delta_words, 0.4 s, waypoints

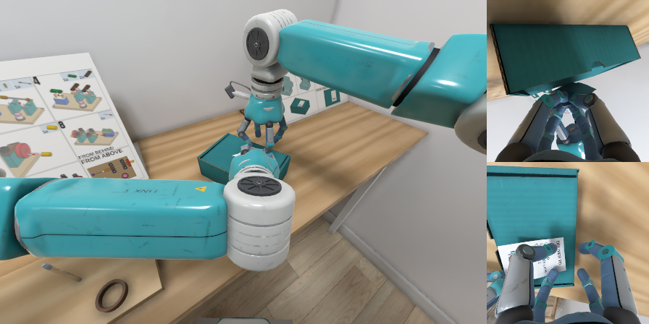R 46 260 352, 1 100 9, 98 -3 22, 47, tips 0 -31 123, 30 0 123, 0 30 123, -30 0 123. L 20 256 277, 3 46 89, -91 37 -16, 1, tips 0 6 123, 6 0 123, 0 -8 122, -7 0 122. Base. Head 1 43. Camera 1169, 0 69 73, 100 0 0

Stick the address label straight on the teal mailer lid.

R right 1 down 21 near 1 tipaway 0t500499500i500500500m500500500r500500500 L right 0 tipaway 0 close 1t500490494i487500492m497506497r511503493 B500500500 E500500
